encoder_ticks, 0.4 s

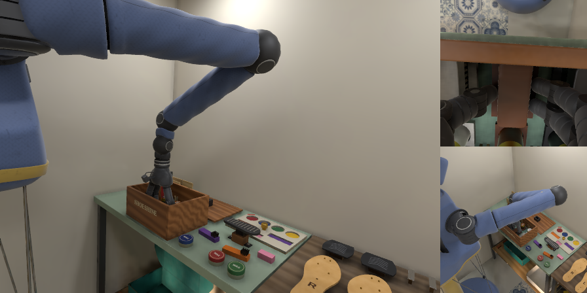R joints 98 27 -126 124 -58 -11 96, 557 -101 48, 0 1 -100, 10 100 1, 42, tips 0 -33 177, 15 32 178, -15 31 178. Torso joints 776. Base. Camera -38 -796 421, 81 57 -11, 58 -81 7
3163,2359,615,3456,1385,1920,3146,42,0,-33,177,15,32,178,-15,31,178,776,0,0,2048

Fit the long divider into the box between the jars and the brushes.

3188,2356,622,3467,1374,1941,3155,43,0,-33,176,15,32,178,-15,32,178,777,0,0,2048
